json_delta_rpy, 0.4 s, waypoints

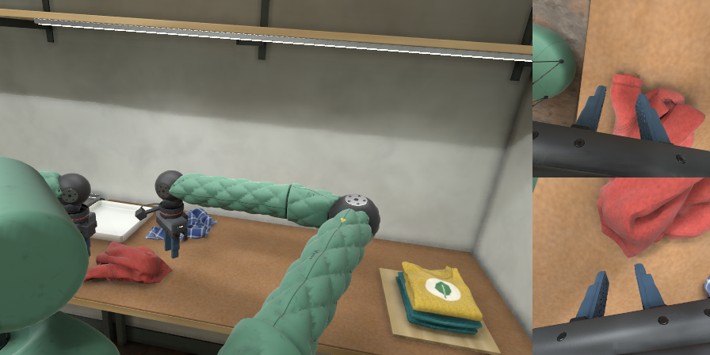R 674 47 86, 1 2 -100, 68 73 2, 35. L 586 281 77, 0 0 -100, 100 0 0, 40. Base. Camera -202 -330 680, 93 12 -35, 15 -99 7

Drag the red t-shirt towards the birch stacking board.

{"right": {"position": {"x": 3.6, "y": 5.6, "z": -4.4}, "rotation": {"roll": 0.5, "pitch": -0.4, "yaw": 25.9}}, "left": {"position": {"x": -1.3, "y": -2.6, "z": -4.2}, "rotation": {"roll": 0.1, "pitch": -0.3, "yaw": 0.0}}}
